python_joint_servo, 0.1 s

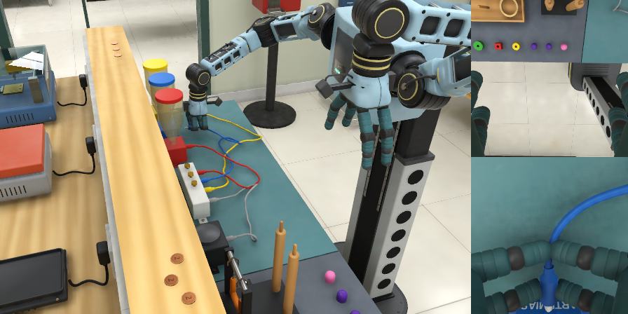R joints 38 66 -59 88 70 -68 -70, 462 -404 814, 7 0 -100, 1 100 1, 0, tips 19 -5 108, 19 7 109, -19 11 108, -19 -13 108. L joints 12 131 3 99 -47 98 -81, 360 414 1257, 0 0 -100, 0 -100 0, 112, tips 19 66 131, 19 -66 131, -19 -66 131, -19 66 131. Torso joints 744. Base. Camera 780 987 1690, -26 -78 -57, -95 32 1
right.servo_j([0.665, 1.147, -1.021, 1.537, 1.213, -1.193, -1.216])
right.gripper.move(0.000)
right.move_thumb(0.019, -0.005, 0.108)
right.move_index(0.019, 0.007, 0.109)
right.move_middle(-0.019, 0.011, 0.108)
right.move_ring(-0.019, -0.013, 0.108)
left.servo_j([0.208, 2.292, 0.055, 1.730, -0.817, 1.712, -1.413])
left.gripper.move(0.112)
left.move_thumb(0.019, 0.066, 0.131)
left.move_index(0.019, -0.066, 0.131)
left.move_middle(-0.019, -0.066, 0.131)
left.move_ring(-0.019, 0.066, 0.131)
torso.move(0.744)
base.move(0.000, 0.000, 0.000)

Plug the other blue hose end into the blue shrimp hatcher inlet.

right.servo_j([0.693, 1.098, -1.017, 1.471, 1.195, -1.193, -1.250])
right.gripper.move(0.001)
right.move_thumb(0.019, 0.010, 0.093)
right.move_index(0.019, -0.015, 0.084)
right.move_middle(-0.019, -0.010, 0.086)
right.move_ring(-0.019, 0.010, 0.085)
left.servo_j([0.207, 2.292, 0.055, 1.729, -0.817, 1.712, -1.413])
